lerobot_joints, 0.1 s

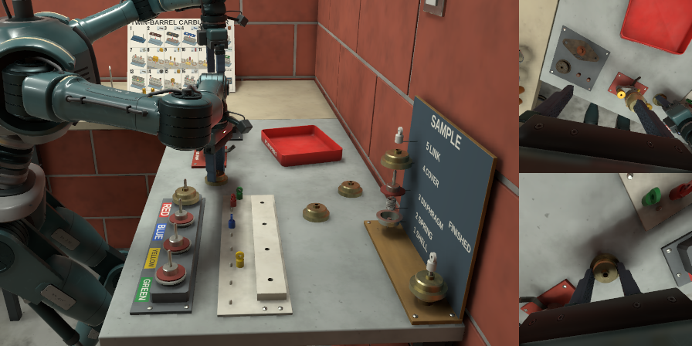R joints 85 40 -92 113 -96 86 -72, 404 -132 23, 0 1 -100, -58 -82 -1, 41. L joints 109 31 -91 92 -73 98 -118, 466 120 205, 0 0 -100, 0 -100 0, 110. Torso joints 340. Base. Camera 186 -1189 504, 27 87 -41, 96 -29 0
{"right_j1.pos": 84.6, "right_j2.pos": 40.5, "right_j3.pos": -92.1, "right_j4.pos": 113.2, "right_j5.pos": -95.8, "right_j6.pos": 85.8, "right_j7.pos": -71.7, "right_grip.pos": 37, "left_j1.pos": 108.8, "left_j2.pos": 31.3, "left_j3.pos": -90.6, "left_j4.pos": 92.3, "left_j5.pos": -73.5, "left_j6.pos": 98.4, "left_j7.pos": -117.7, "left_grip.pos": 100, "t1.pos": 340.3, "forward.pos": 0.0, "left.pos": 0.0, "turn_left.pos": 0.0}

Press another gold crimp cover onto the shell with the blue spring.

{"right_j1.pos": 85.9, "right_j2.pos": 40.8, "right_j3.pos": -91.1, "right_j4.pos": 113.7, "right_j5.pos": -94.2, "right_j6.pos": 87.2, "right_j7.pos": -71.9, "right_grip.pos": 29, "left_j1.pos": 108.8, "left_j2.pos": 31.3, "left_j3.pos": -90.6, "left_j4.pos": 92.4, "left_j5.pos": -73.5, "left_j6.pos": 98.4, "left_j7.pos": -117.7, "left_grip.pos": 100, "t1.pos": 340.3, "forward.pos": 0.0, "left.pos": 0.1, "turn_left.pos": 0.0}
